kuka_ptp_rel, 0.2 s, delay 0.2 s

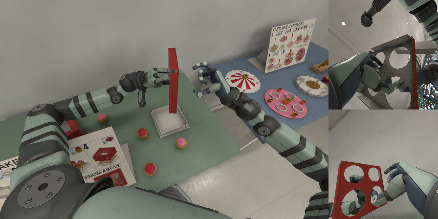R joints 60 51 113 117 -9 -15 -42, 450 2 375, -26 97 0, 79 21 57, 40, tips 13 4 97, 12 75 98, 5 37 63, -9 33 55. L joints 66 56 102 110 -31 -48 -121, 430 53 377, 25 -97 0, 56 14 -82, 26, tips 13 -13 91, 14 -66 90, 5 -37 56, -9 -35 50. Torso joints 785. Base. Head 14 55. Camera 125 18 657, 56 14 -82, 24 -97 0

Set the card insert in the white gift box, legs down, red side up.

R: PTP_REL {A1 0.14, A2 -0.77, A3 -0.39, A4 0.47, A5 -0.01, A6 1.16, A7 -0.53}
R: GRIP(39.9)
L: GRIP(10.4)
